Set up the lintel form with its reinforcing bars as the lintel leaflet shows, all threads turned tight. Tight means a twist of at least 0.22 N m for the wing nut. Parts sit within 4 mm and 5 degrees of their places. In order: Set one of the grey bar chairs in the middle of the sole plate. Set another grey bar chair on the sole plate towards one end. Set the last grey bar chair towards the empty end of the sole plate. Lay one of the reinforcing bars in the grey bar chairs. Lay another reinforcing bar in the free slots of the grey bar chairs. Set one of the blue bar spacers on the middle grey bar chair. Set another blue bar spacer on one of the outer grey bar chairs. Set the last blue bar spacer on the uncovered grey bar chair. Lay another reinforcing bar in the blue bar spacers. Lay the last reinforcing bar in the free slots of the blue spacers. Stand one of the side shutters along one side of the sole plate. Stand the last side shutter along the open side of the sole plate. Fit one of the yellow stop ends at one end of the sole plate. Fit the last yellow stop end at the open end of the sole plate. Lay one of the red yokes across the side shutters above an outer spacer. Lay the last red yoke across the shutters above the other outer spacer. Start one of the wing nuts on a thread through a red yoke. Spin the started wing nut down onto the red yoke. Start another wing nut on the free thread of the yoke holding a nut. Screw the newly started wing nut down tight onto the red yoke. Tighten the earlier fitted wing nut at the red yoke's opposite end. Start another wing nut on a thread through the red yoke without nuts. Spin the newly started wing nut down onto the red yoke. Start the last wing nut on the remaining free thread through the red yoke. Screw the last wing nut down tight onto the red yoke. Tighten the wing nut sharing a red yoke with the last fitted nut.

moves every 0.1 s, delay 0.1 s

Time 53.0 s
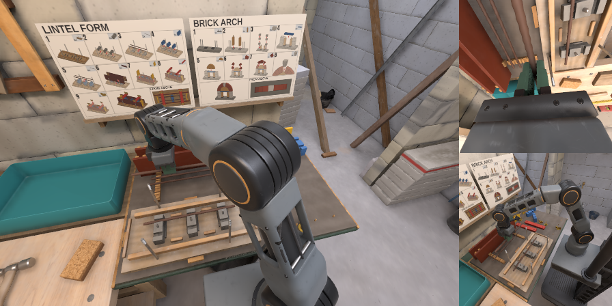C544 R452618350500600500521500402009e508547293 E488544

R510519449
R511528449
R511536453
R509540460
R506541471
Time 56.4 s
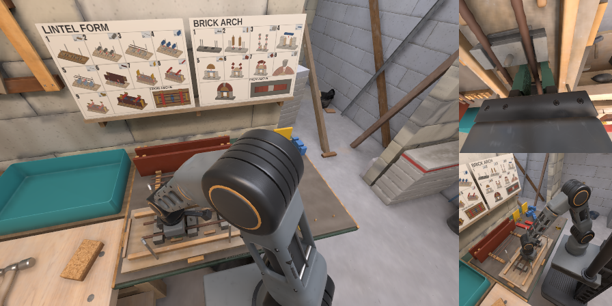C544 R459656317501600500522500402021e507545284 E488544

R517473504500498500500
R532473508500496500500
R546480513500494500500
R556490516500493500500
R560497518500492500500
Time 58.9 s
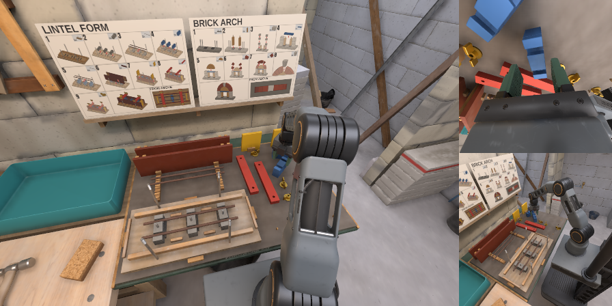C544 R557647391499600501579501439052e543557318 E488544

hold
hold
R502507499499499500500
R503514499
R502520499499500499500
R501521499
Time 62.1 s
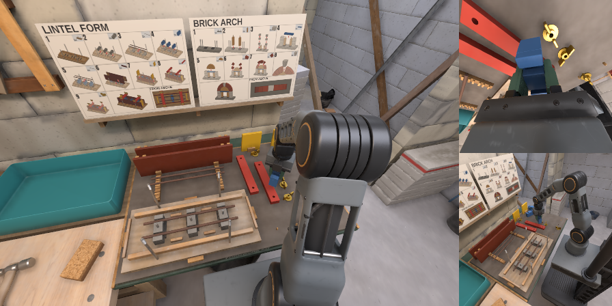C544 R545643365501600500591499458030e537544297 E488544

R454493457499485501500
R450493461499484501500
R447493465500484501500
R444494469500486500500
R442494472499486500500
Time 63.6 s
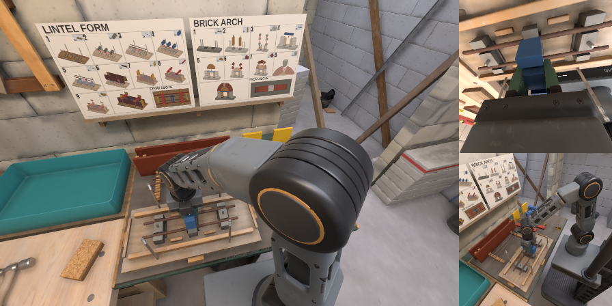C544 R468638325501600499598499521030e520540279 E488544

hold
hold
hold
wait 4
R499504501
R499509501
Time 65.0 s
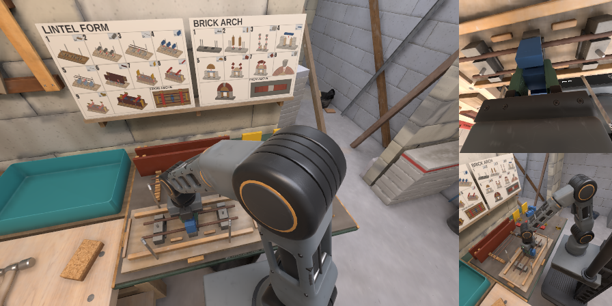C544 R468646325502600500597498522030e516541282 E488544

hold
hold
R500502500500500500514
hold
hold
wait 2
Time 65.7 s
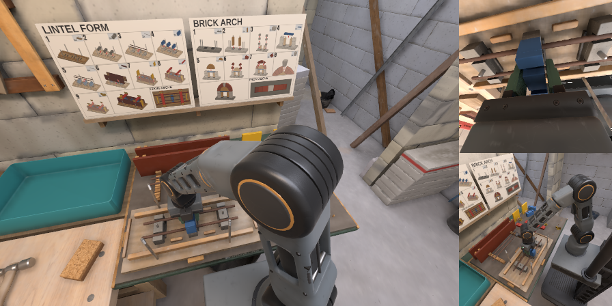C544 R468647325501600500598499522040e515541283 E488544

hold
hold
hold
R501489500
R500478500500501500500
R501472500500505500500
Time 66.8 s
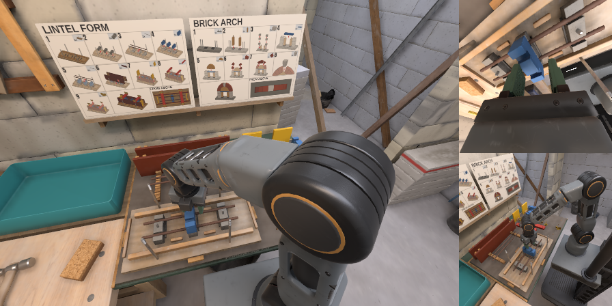C544 R474634328502600504598499482044e524539277 E488544

R556507522505540498500
R558506524504535497500
R559505526504532497500
R559505526503529497500
R558505527502527496500
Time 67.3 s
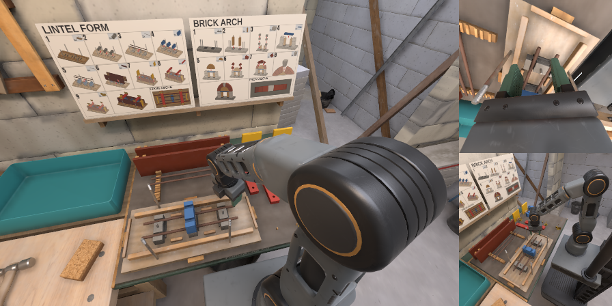C544 R504638340510599509565500424052e530538274 E488544

R557504530502526496500
R555504532502525496500
R554504535502525496500
R551505538501524496500
R548505541501522496500
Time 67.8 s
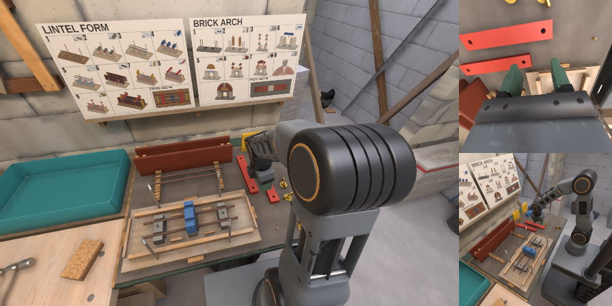C544 R537640359520598503516500401052e532541289 E488544

R545504545501519496500
R541504549500516497500
R535504552500512498500
R530505555500509498500
R525504558500506498500
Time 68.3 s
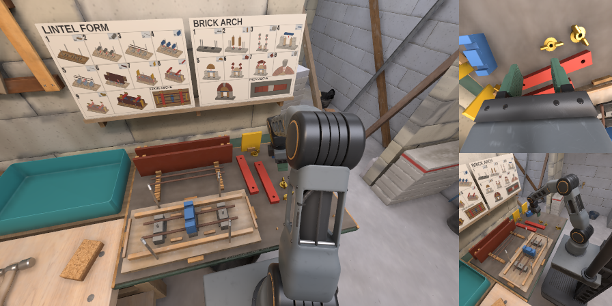C544 R558642385525597497488500401052e538553313 E488544

R520504559500503499500
R515506553
R511508545501500500500
R506509531
R503509518
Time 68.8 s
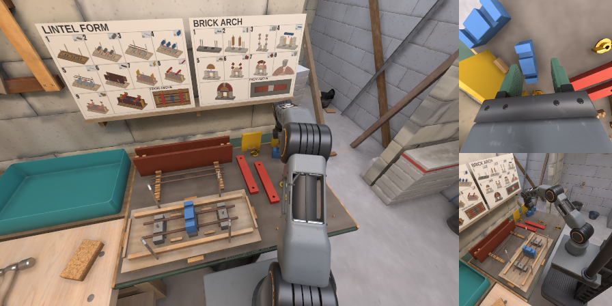C544 R565645410525597496484500401052e542573332 E488544

hold
R500502502
hold
hold
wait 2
R500507501
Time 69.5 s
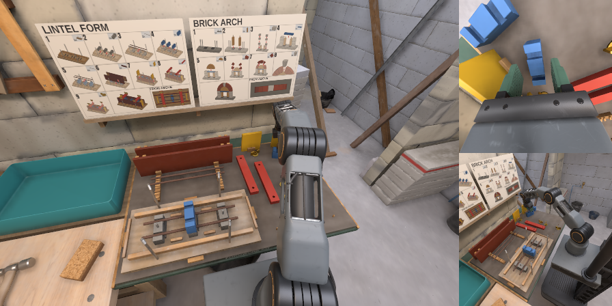C544 R566647412525597496485500401052e542575334 E488544

R500514501499500499500
R500519501
R500520500500500500500
R500517499
R500512499
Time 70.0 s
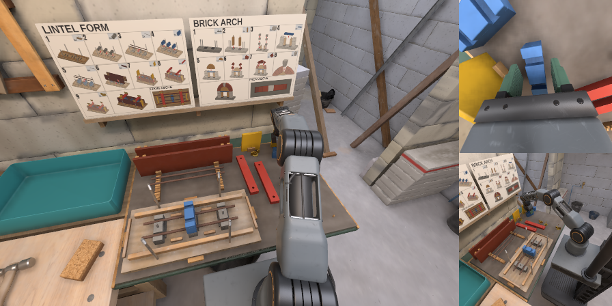C544 R566655413526597496485500401052e542579335 E488544

hold
R500501501
R500500500500500500460
R500500500500500500460
R500499500500500500460
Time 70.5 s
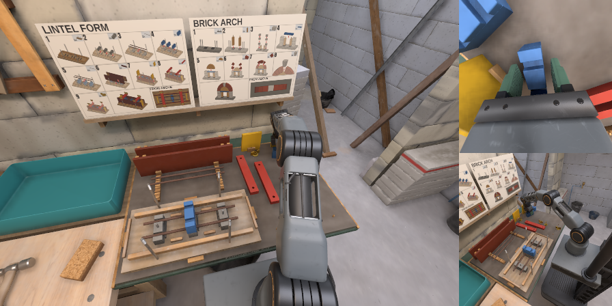C544 R566657413526597496485500401052e542580336 E488544

hold
hold
R500500500500500500460
R500500500500500500467
hold
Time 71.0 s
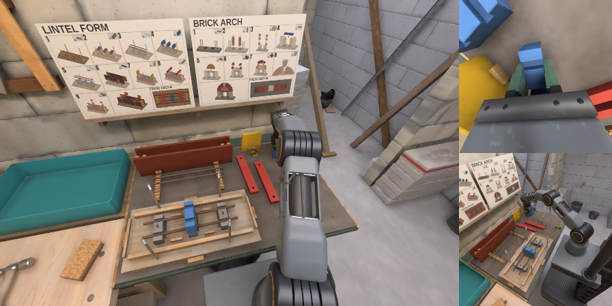C544 R566657413526597496485500401030e542580336 E488544

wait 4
R499491498500501500500
R495482494500503500500
R485477483500507500500
R474479470500512500500
R466481460500516500500
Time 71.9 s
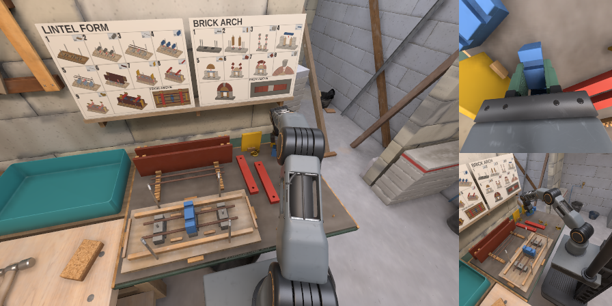C544 R561650407525597494477500403030e539570330 E488544

R463484455500518500500
R462486454499519500500
R461487454499519501500
R460487453499520501500
R461486453499520500500
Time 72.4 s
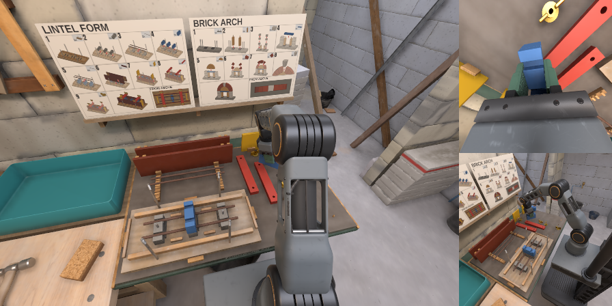C544 R541642383522597486446500416030e531553314 E488544

R461486454499519500500
R460486454500519500500
R461486454500519500500
R461486454499519501500
R461487454499519501500
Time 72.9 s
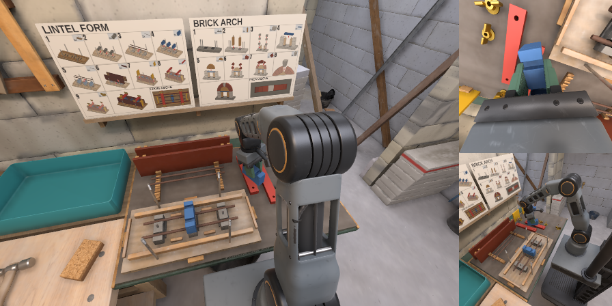C544 R522635361517597480422501438030e527545299 E488544

R461487454499519500500
R461489455499519500500
R462494457499518501500
R470506465499515501500
R479516475500511500500
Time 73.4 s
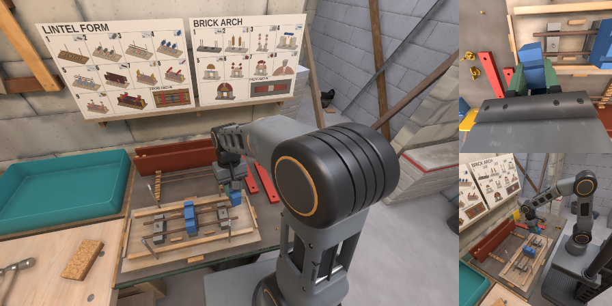C544 R499630335508596475404501471030e527539281 E488544

R489518487500506500500
R495515495
R499508499
hold
hold
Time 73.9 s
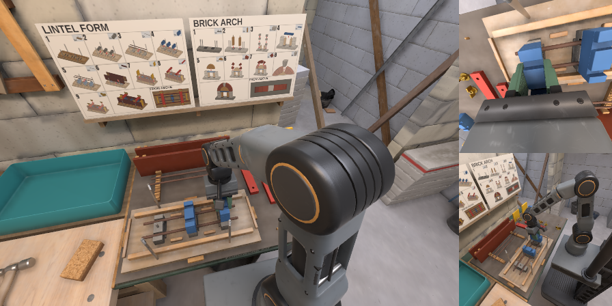C544 R495637330506596474402501478030e525540282 E488544

hold
hold
hold
R500500500
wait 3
R500505500499500501500
R500510500
R500511500
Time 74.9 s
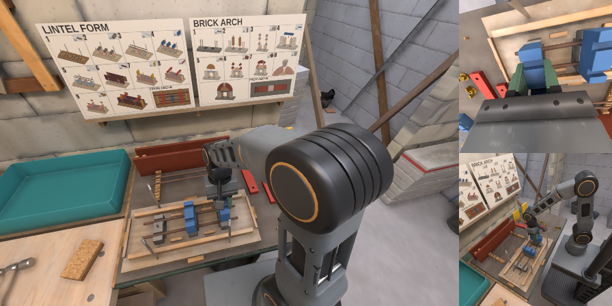C544 R495639330506596474402500478030e525540284 E488544

R500511500
R500511500
R500510500
R500506500
R500502500
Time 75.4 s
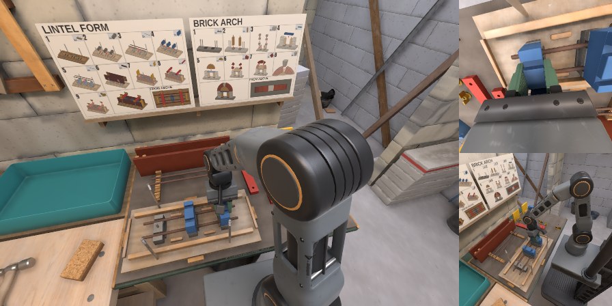C544 R495644329506596474402500478030e523541287 E488544

hold
hold
R500502500499500500514
hold
hold
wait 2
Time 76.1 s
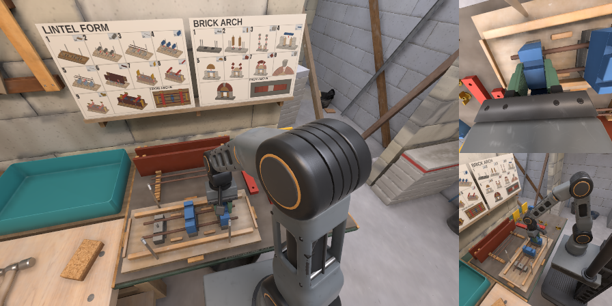C544 R495645330506596474402500478036e523541287 E488544

hold
hold
hold
R500489500
R500478500500502500500
R500474500500510500500
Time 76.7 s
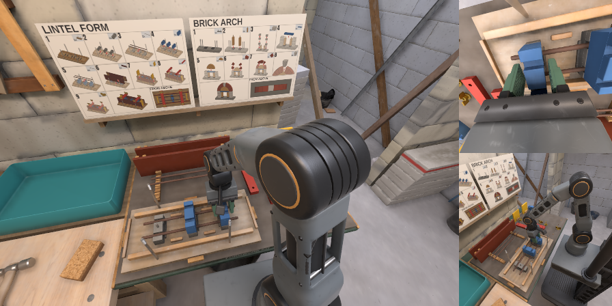C544 R495642329506596473402500478044e524540284 E488544

R500475501500519500500
R502484504500530500500
R505494507500539500500
R509501512500545500500
R512504517500546500508
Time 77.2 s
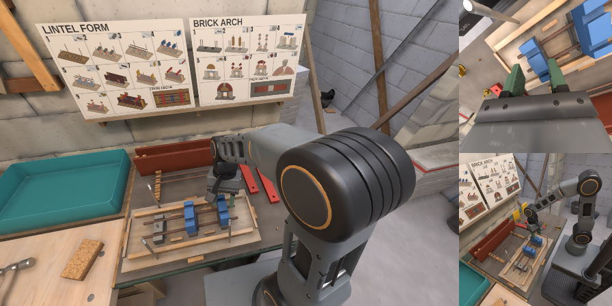C544 R496633332492596474405500530044e529539280 E488544

R517505521500547500500
R522505525500547500500
R526505530500547500500
R531505534500547499500
R535505539500547499500
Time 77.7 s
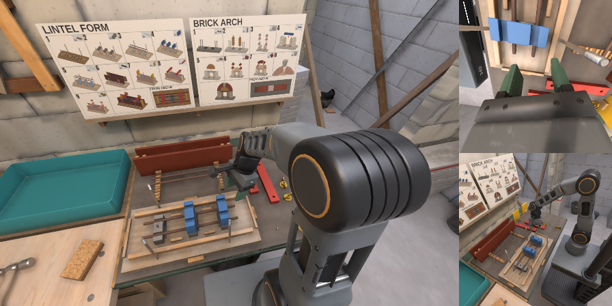C544 R508636345475596490465500594052e532539283 E488544

R539505543501547499500
R542506545501545499500
R544505546500543499500
R546505547500540499500
R546505548501538499500
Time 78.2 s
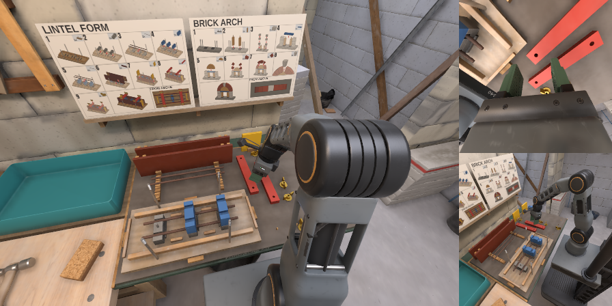C544 R530639369477597512548501588052e537543296 E488544

R545504547501535499500
R546504547500532499500
R545504547500527500500
R545504546501522500500
R544504546501517499500
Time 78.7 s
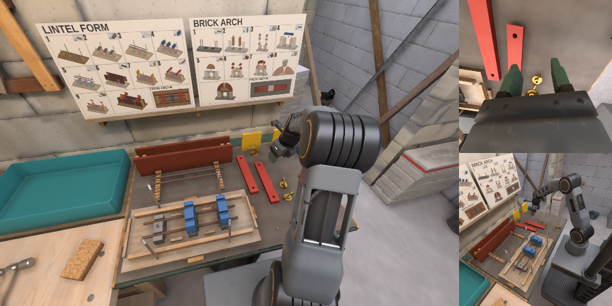C544 R553641392487597522588501548052e543551309 E488544

R544504546500513499500
R544504546500509499500
R543504545500505499500
R538505540501502499500
R532507534
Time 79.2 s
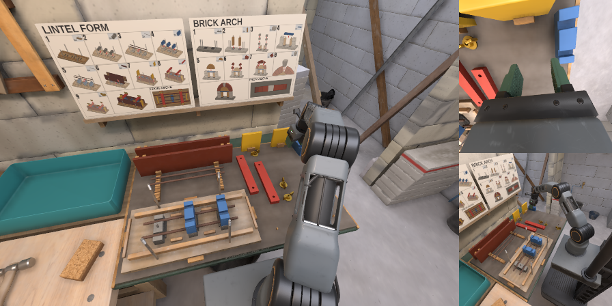C544 R578643416493597524596501526052e554571328 E488544

R521508523
R511509513
R504505505
R501501502500500500500
hold
